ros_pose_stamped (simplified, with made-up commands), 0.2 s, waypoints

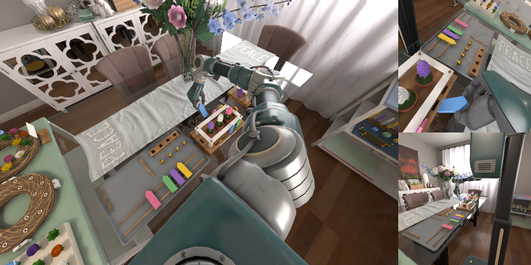R 451 -427 165, -20 -17 -97, 3 98 -18, 17, tips 14 24 125, 15 68 125, 6 45 63, -10 43 56, -22 41 51. Base. Head -46 60. Camera 100 -54 755, 34 -35 -87, -72 -69 0
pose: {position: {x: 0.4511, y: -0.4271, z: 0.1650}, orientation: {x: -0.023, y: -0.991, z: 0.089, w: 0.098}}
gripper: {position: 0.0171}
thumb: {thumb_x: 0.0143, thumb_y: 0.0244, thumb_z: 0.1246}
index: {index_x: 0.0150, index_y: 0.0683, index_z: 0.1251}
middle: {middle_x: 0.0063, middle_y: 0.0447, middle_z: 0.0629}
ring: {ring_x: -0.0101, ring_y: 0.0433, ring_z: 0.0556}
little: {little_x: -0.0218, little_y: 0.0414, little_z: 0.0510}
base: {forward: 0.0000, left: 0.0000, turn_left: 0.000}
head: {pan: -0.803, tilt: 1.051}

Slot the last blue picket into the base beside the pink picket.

pose: {position: {x: 0.4433, y: -0.4303, z: 0.1410}, orientation: {x: -0.020, y: -0.991, z: 0.092, w: 0.092}}
gripper: {position: 0.0017}
thumb: {thumb_x: 0.0160, thumb_y: 0.0363, thumb_z: 0.1220}
index: {index_x: 0.0167, index_y: 0.0558, index_z: 0.1221}
middle: {middle_x: 0.0063, middle_y: 0.0447, middle_z: 0.0628}
ring: {ring_x: -0.0102, ring_y: 0.0436, ring_z: 0.0553}
little: {little_x: -0.0213, little_y: 0.0414, little_z: 0.0510}
